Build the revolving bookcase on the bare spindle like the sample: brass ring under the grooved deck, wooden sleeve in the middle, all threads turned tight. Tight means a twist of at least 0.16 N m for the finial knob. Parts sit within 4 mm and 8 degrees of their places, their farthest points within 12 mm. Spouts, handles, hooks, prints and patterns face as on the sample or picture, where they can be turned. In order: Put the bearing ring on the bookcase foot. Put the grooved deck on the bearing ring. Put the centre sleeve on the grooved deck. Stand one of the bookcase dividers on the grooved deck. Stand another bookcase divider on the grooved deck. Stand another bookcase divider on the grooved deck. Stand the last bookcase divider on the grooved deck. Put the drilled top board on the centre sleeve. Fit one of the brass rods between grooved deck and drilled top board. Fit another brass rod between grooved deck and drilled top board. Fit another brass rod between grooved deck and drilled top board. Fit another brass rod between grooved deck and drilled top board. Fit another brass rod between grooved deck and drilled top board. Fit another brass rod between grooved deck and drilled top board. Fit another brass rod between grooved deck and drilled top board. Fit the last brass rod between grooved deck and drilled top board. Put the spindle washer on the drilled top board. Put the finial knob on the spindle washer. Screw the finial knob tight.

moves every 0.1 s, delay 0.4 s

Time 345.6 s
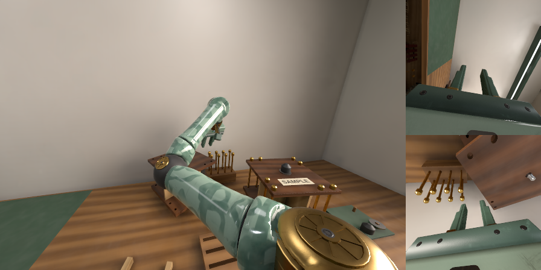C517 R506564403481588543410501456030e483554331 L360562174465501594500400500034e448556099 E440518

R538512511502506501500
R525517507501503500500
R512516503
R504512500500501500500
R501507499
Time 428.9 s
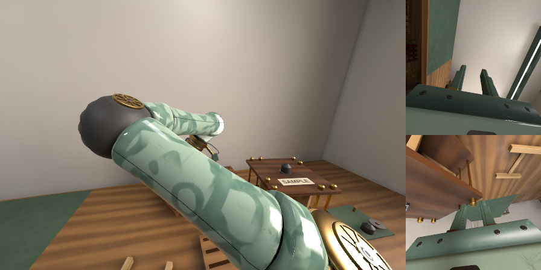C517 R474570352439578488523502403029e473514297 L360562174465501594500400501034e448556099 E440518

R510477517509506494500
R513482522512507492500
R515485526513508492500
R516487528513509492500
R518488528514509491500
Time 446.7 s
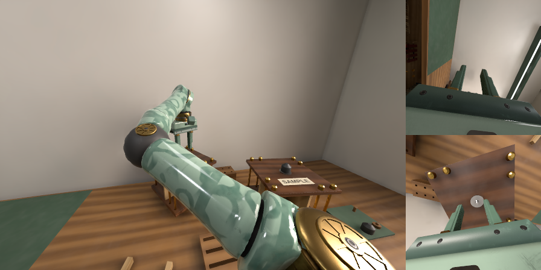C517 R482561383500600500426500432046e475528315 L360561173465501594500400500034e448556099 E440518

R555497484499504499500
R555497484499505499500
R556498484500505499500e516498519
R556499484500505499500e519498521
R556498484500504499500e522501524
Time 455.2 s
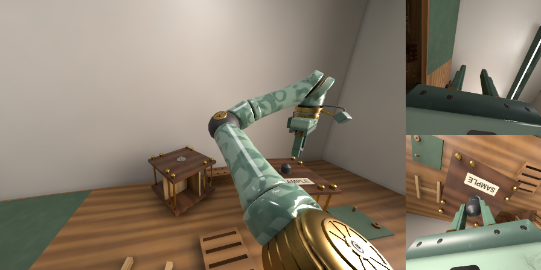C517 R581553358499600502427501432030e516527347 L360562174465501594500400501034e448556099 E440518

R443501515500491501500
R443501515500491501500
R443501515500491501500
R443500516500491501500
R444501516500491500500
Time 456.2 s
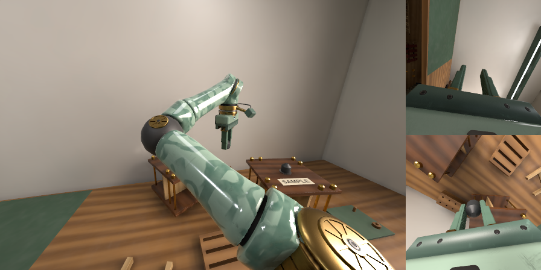C517 R522553373500600501452500412030e480525321 L360561174465501594500400501034e448556099 E440518

R447508515500494501500
R453512513500496501500
R468518509
R482523505501498501500
R493520502
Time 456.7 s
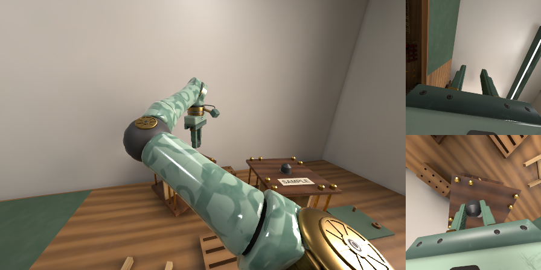C517 R495555380500600501465501406030e475525314 L360562174465501594500400501034e448556099 E440518

R498514501
R500506500
hold
hold
hold
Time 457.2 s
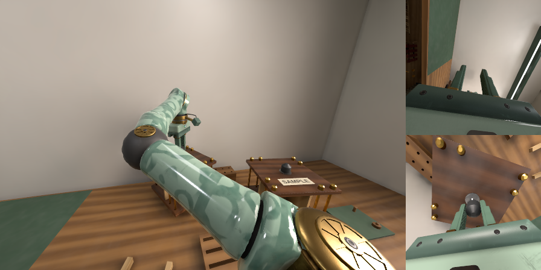C517 R478564384500600501471501404030e474530315 L360562173465501594500400501034e448556099 E440518

hold
R501500500
R501502501
R502504501499501501500
R502505501
R501504501
R501504500
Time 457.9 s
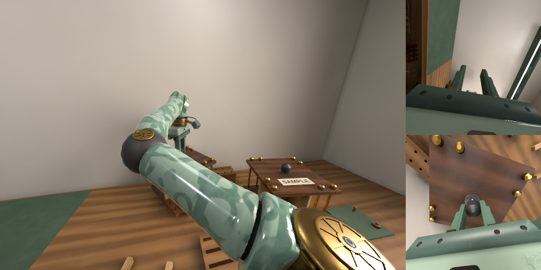C517 R477567384499600501471501404030e473532315 L360562173465501594500400501034e448556099 E440518

R501504499
R501504499
R500503500
R500503500
R501504500
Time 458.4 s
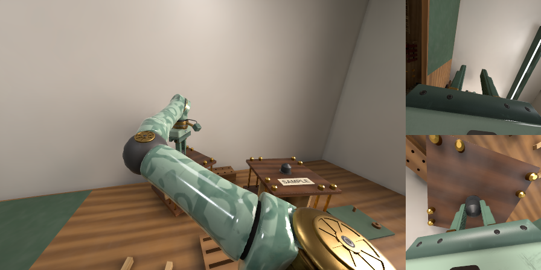C517 R478569385499600500470499405030e473533316 L360562173465501594500400501034e448556099 E440518

R501504500
R501499500
hold
hold
hold
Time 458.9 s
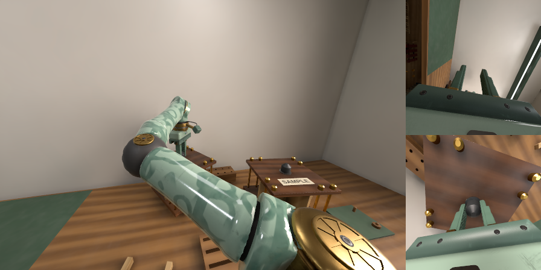C517 R478571385499600500470500404030e473535316 L360562174465501594500400501034e448556099 E440518

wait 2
R500499500500510500500
R500499500500523500500
R501499500500536500500
R501499500500545500500
R501500500499550500500
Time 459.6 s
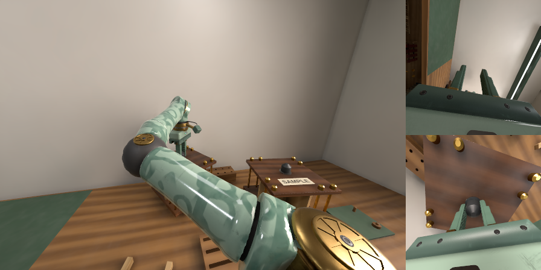C517 R478571385499600500470499404030e473534315 L360562174465501594500400501034e448556099 E440518

R501500500499551500500
R501500500499551500500
R501500500499552501500
R501500500499552501500
R501500500500551501500
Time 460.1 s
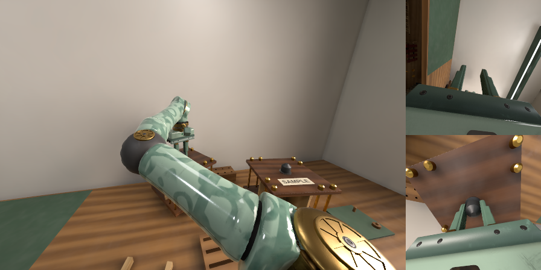C517 R478571385499600500418499442030e473532315 L360562174465501594500400500034e448556099 E440518

R501500500500551501500
R502500500499552501500
R502500500499552501500
R502500500499551500500
R502500500500551500500
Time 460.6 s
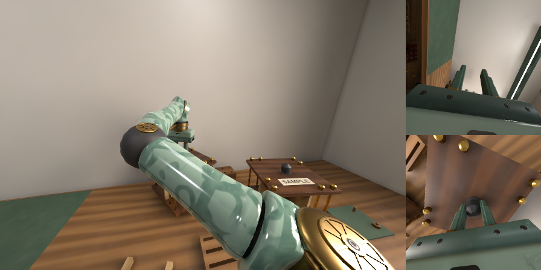C517 R477571385499600500405499531030e474528314 L360562174465501594500400501034e448556099 E440518

R502500500500551500500
R502500499499551500500
R503500499499550500500
R503500499499542500500
R503500499499530500500
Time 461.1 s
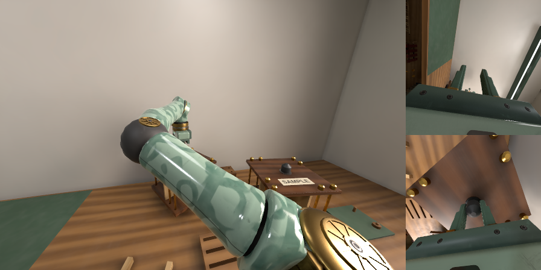C517 R477571385498600500468499595030e475525313 L360562174465501594500400501034e448556099 E440518

R503500499499516500500
R502500498499506500500
hold
hold
R501499499500500500500
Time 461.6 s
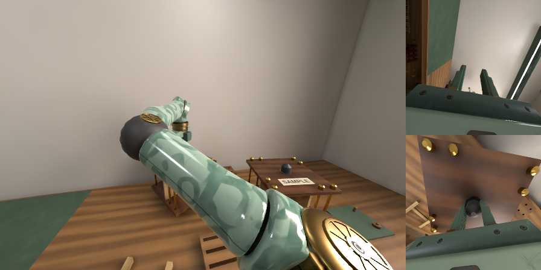C517 R477571385498600501541500591030e475523313 L360562173465501594500400501034e448556099 E440518

hold
hold
hold
R501499500500500500500
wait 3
R500499499500500500512
R501500499
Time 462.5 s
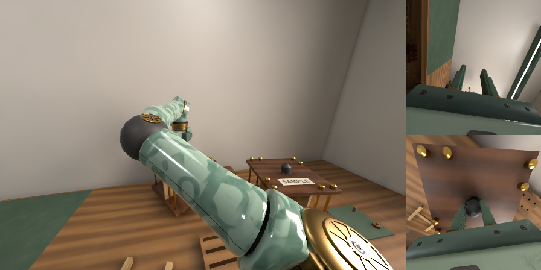C517 R477571385499600501550500587030e475523313 L360561173465501594500400501034e448556099 E440518

R502500498499499500500
hold
R502500500499499500500
R501500500500492500500
R501500500500482500500
R500499499500467500500
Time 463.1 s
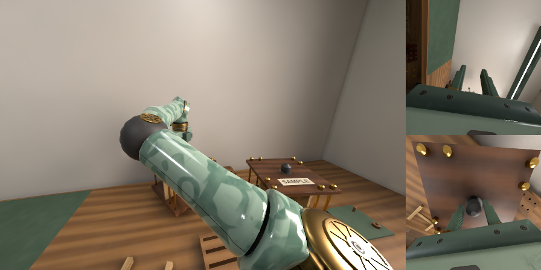C517 R478571385499600500549500587042e475523313 L360562174465501594500400501034e448556099 E440518

R501499500500454500500
R501500500501446500500
R501500500501444501500
R500499499500443501500
R501499500500443500500
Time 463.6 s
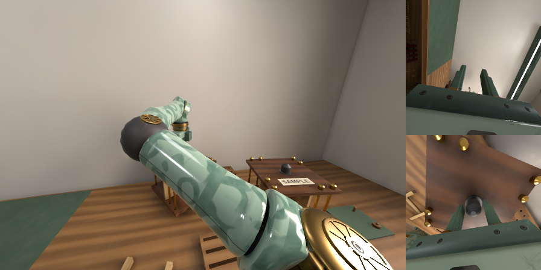C517 R478571385499600500516500599042e475524313 L360562174465501594500400501034e448556099 E440518

R501500500501443500500
R500500500501443500500
R500500499501443500500
R500499500500444500500
R501499500500444500500
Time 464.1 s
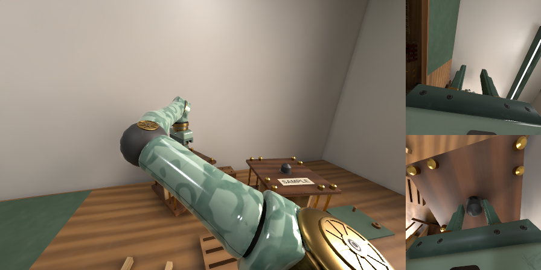C517 R478571385498600500425499566042e474527314 L360561174465501594500400501034e448556099 E440518

R501500500501443500500
R501500500501443500500
R500499500501443500500
R500499500501444500500
R501500500501444500500
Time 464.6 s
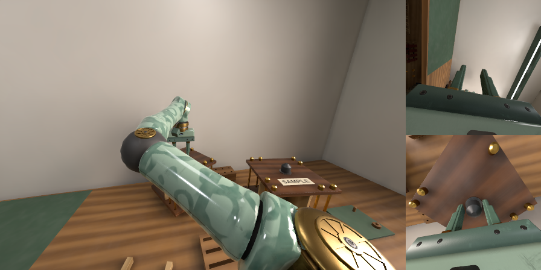C517 R478571385498600500405498470042e473531314 L360561173465501594500400501034e448556099 E440518

R501500500500443499500
R500499500500443499500
R500499499501444500500
R500499499501444501500
R501500500501443500500
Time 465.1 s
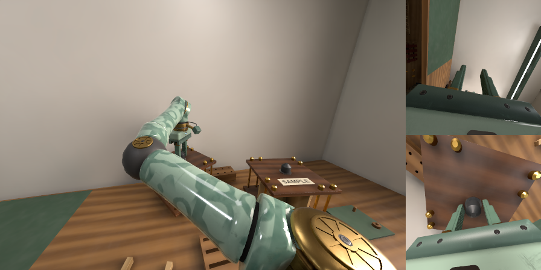C517 R478571385498600500467500406042e472536316 L360562173465501594500400501034e448556099 E440518

R501500501501443500500
R501500500500444500500
R500499499500444500500
R500499499501443500500e500504501
R500499500501443500500
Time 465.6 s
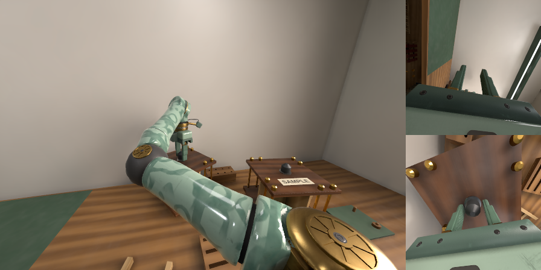C517 R478571385499600500572501430042e472541317 L360562173465501594500400501034e448556099 E440518

R501500500501451500500
R501500500500462500500
R501500500500477500500
R501499500500490500500
hold
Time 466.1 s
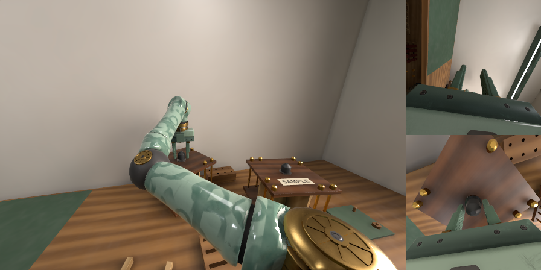C517 R478571385499600500597501525042e473545319 L360562174465501594500400500034e448556099 E440518

R500499500500500500492
hold
hold
R501500499500500500492
hold
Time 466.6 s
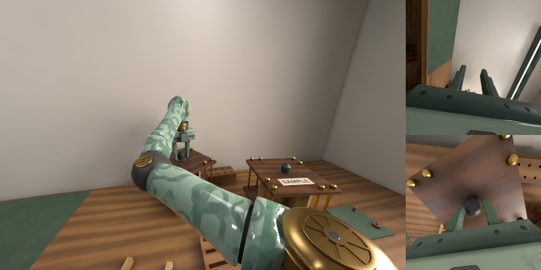C517 R478571385499600500586501551042e473547320 L360562174465501594500400501034e448556099 E440518

R501500499500500500492
hold
R501500499500507500500
R501500499500519500500
R501500499500534500500
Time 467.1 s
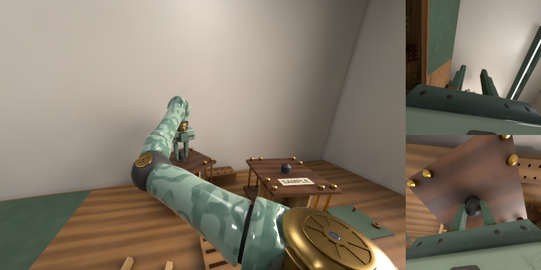C517 R478571385499600500586501551031e473547319 L360562173465501594500400501034e448556099 E440518

R501500499499547500500
R501500499499554501500
R501500499499557501500
R501500499499558501500
R501500499499558501500
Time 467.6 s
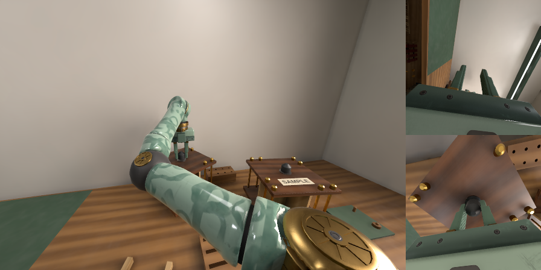C517 R478571385499600500596501528031e473546319 L360562174465501594500400501034e448556099 E440518

R501501499499557501500
R502501499499557501500
R502501499499558501500
R502501499499558500500
R502501499499557500500
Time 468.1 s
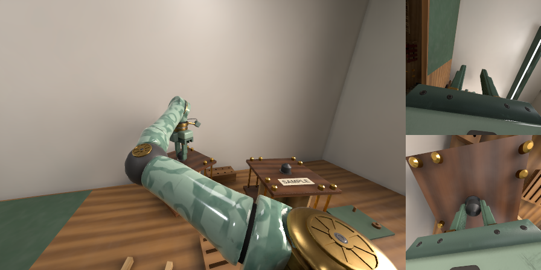C517 R478571385499600501575501434031e472540317 L360562174465501594500400501034e448556099 E440518

R502501499498557500500
R502501499498558501500
R502501498499558501500
R502501498499558500500
R502501498498557500500
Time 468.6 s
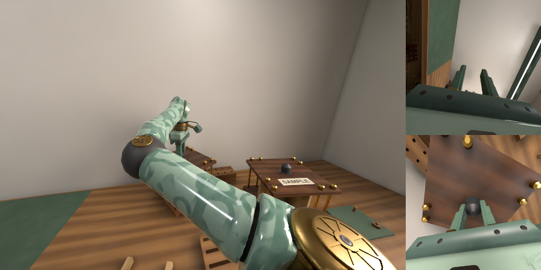C517 R477571385499600501473501404031e472535315 L360562174465501594500400501034e448556099 E440518

R502501498498557501500
R502501498498558501500
R502501498498558501500
R502501498499557501500
R502501498499557500500
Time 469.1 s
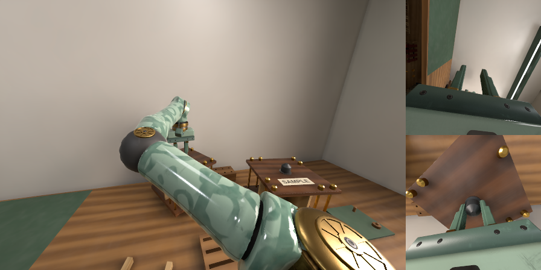C517 R477571385499600501404499474031e473531314 L360562174465501594500400501034e448556099 E440518

R502501498499558500500
R501501498499558501500
R501501498499557501500
R501501498499557500500
R502501499499558500500
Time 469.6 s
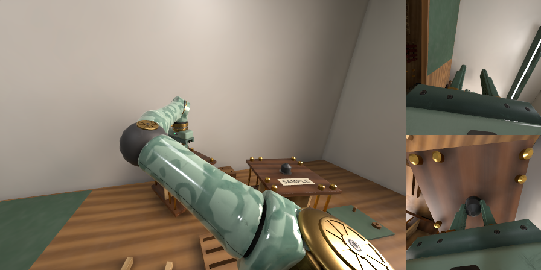C517 R478571385499600501428499569031e474527313 L360562173465501594500400501034e448556099 E440518

R502501499499551500500
R501501499499539501500
R501501499499524501500
R501501499499511500500
hold
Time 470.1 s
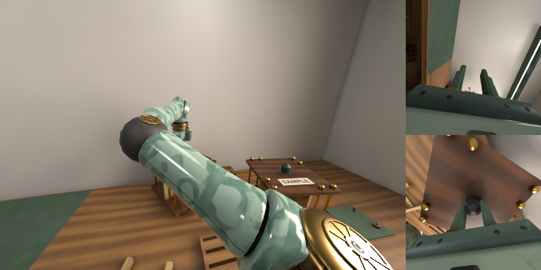C517 R478571385499600501521499598031e475524313 L360562174465501594500400501034e448556099 E440518

hold
R501500500500500500500
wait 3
R501500500500500500512
hold
hold
R500499500
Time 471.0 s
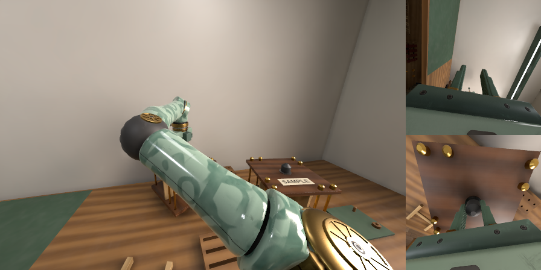C517 R477571385499600501549500587031e475523313 L360562174465501594500400501034e448556099 E440518

R500499500500499500500
R501500499499490500500
R502501499499478500500
R501501499500463500500
R501500499501451500500
R500500499500445500500
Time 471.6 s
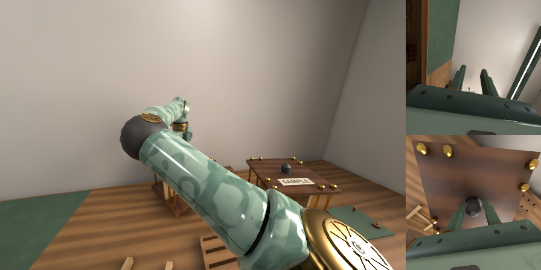C517 R477571385499600501547500588043e475523313 L360562174465501594500400501034e448556099 E440518

R500499500500443500500
R501499501500443501500
R501500500501443500500
R501500500501444500500
R500499499500444500500
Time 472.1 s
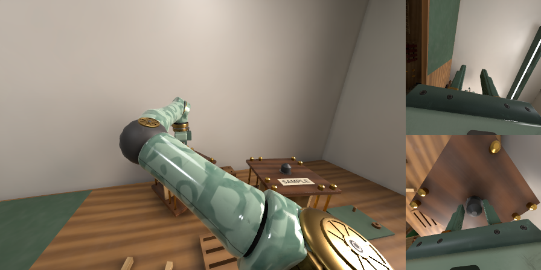C517 R478572385499600500471500596043e474525313 L360562174465501594500400501034e448556099 E440518

R501499500500443500500
R501500500501443500500
R500500500501443500500
R500500500500443500500
R501499500500443500500
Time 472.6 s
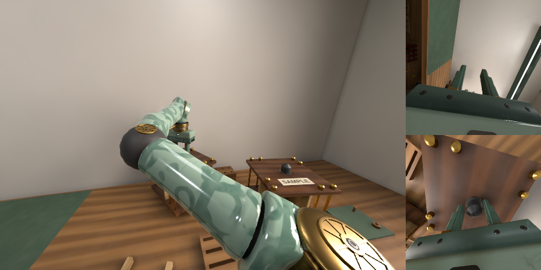C517 R478572385499600500406499534043e474529314 L360562174465501594500400501034e448556099 E440518

R501500500500444500500
R500499499501444500500
R500499499501443500500
R500499500501443500500
R501500500501444500500
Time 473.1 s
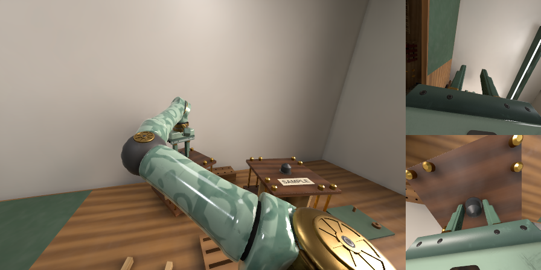C517 R478572385498600500429499429043e473533315 L360561173465501594500400501034e448556099 E440518

R501500500501444500500
R500500500501443500500
R500499500500443500500
R501499500500443500500
R501499500501444500500
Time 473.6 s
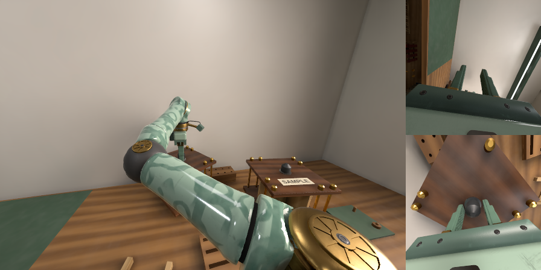C517 R478572385498600500524501403043e472538316 L360562173465501594500400501034e448556099 E440518

R500500500501444500500
R500500500501444500500
R501500500501445500500
R501499500501454500500
R501499499500465500500
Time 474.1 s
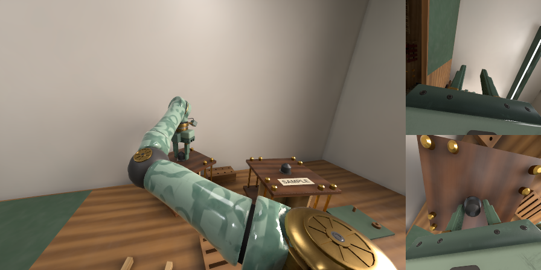C517 R478572385499600500595501470043e473543318 L360562173465501594500400501034e448556099 E440518

R500500499500480500500
hold
hold
R501499500500501500492
hold
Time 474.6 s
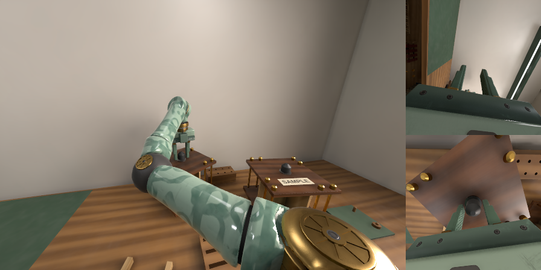C517 R478572385499600500589501546043e473548320 L360562174465501594500400501034e448556099 E440518

R501499500500500500492
hold
R501500500500501500500
R501500500500511500500
R501500500499523500492
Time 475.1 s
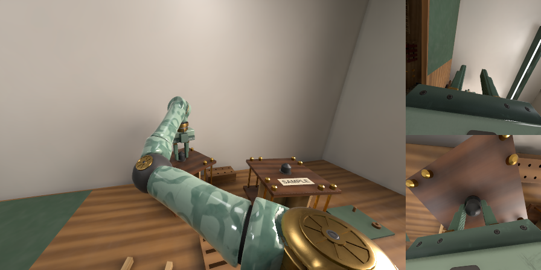C517 R478572385499600500586501551031e473548320 L360562174465501594500400501034e448556099 E440518

R501500500499537500500
R501500500499549501500
R501500500500555501500
R501500500499557501500
R501500500499557501500
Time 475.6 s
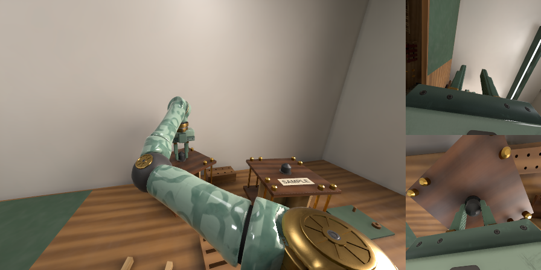C517 R478572385499600500595501531031e473548320 L360562174465501594500400500034e448556099 E440518

R502500500499557501500
R502500500499557500500
R502500500499557500500
R502500499499557500500
R502500499499557500500
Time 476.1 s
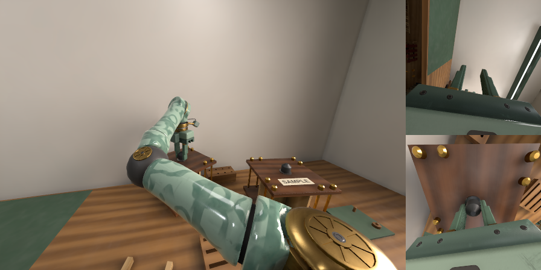C517 R478572385499600500584501445031e473542318 L360562174465501594500400500034e448556099 E440518

R503500499499556500500
R503501499499556501500
R503501499499557501500
R503501498498557500500
R503501498498557500500
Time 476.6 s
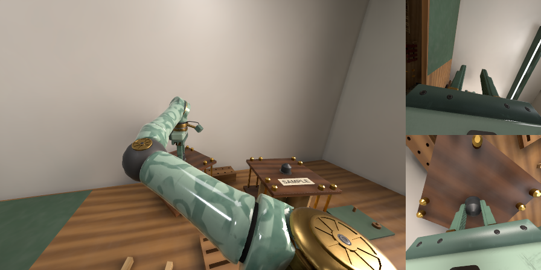C517 R477572385499600501496501400031e472537316 L360562174465501594500400501034e448556099 E440518

R502501498498557501500
R502501498498557501500
R502501498498556501500
R502501498498556501500
R502501498499557501500
